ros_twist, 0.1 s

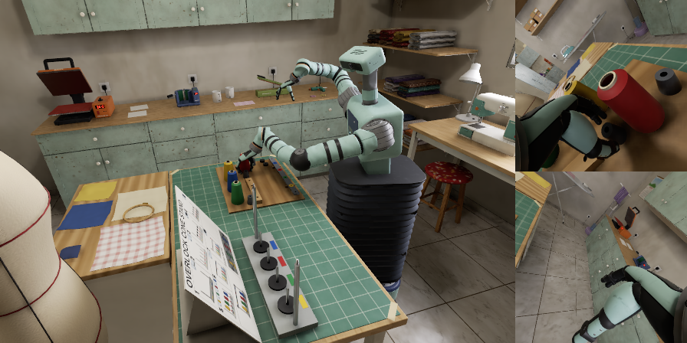R 400 -400 1141, 0 0 -100, 91 -42 0, 81, tips 13 -10 103, 18 89 104, 3 90 105. L 615 29 907, 0 0 -100, -95 -32 0, 38, tips 13 -14 105, 20 -65 105, 5 -65 105. Base. Camera 488 1316 1607, 5 -88 -48, -100 -3 -4

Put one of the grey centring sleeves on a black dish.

right_twist: {linear: {x: 0.000, y: 0.000, z: 0.000}, angular: {x: 0.00, y: 0.00, z: 0.00}}
right_gripper: {position: 0.081}
right_thumb: {thumb_x: 0.000, thumb_y: 0.000, thumb_z: 0.000}
right_index: {index_x: 0.000, index_y: 0.000, index_z: 0.000}
right_middle: {middle_x: 0.000, middle_y: 0.000, middle_z: 0.000}
left_twist: {linear: {x: 0.000, y: -0.003, z: -0.028}, angular: {x: 0.00, y: 0.00, z: 0.00}}
left_gripper: {position: 0.038}
left_thumb: {thumb_x: 0.000, thumb_y: 0.000, thumb_z: 0.000}
left_index: {index_x: 0.000, index_y: 0.000, index_z: 0.000}
left_middle: {middle_x: 0.000, middle_y: 0.000, middle_z: 0.000}
cmd_vel: {linear: {x: 0.000, y: 0.000}, angular: {z: 0.00}}
